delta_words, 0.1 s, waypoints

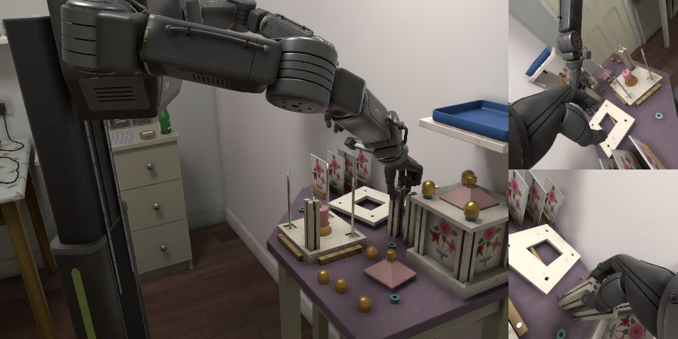R 297 447 910, 0 100 0, 76 0 65, 19, tips 13 24 104, 20 56 105, 5 55 105, -8 34 54, -18 33 49. L 184 336 1098, 0 100 0, -36 0 93, 33, tips 13 -16 104, 20 -62 105, 5 -61 105, -9 -34 56, -18 -33 50. Base. Camera 555, -2 37 93, 100 6 0

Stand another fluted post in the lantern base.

R up 12 tipaway 0 close 15t502522492i499488496m499489496r500500498l500500498 L tipnear 1 close 1t499500500m500500500r500500500l500500499 B500501500
